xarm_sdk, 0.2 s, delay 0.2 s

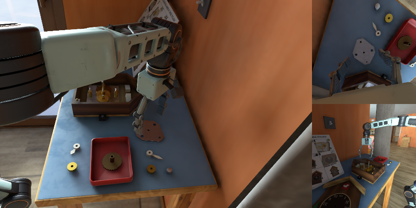R 619 56 56, 0 0 -100, -82 -57 0, 102. Camera 426 -377 540, 32 68 -66, 94 -32 13
arm.set_servo_cartesian([618.8, 55.5, 56.0, 179.8, 0.1, -55.4])
arm.set_gripper_position(631)

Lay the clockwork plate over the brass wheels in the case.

arm.set_servo_cartesian([618.8, 55.5, 50.0, 179.8, 0.1, -55.4])
